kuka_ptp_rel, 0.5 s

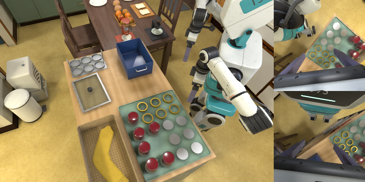R joints 120 9 -80 99 -58 98 -85, 304 26 295, 0 0 -100, 0 100 0, 128. L joints 26 120 16 134 -39 99 -135, 213 307 297, 0 0 -100, 0 100 0, 128. Torso joints 387. Base. Camera 283 926 1068, 22 -53 -82, -92 -38 0

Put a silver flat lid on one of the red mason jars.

R: PTP_REL {A1 -0.02, A2 -0.04, A3 -0.02, A4 -0.07, A5 -0.02, A6 0.00, A7 -0.03}
L: PTP_REL {A1 -0.05, A2 0.02, A3 0.01, A4 -0.02, A5 -0.01, A6 -0.02, A7 -0.01}
SET_base({forward 0.0, left 0.0, turn_left 12.70})
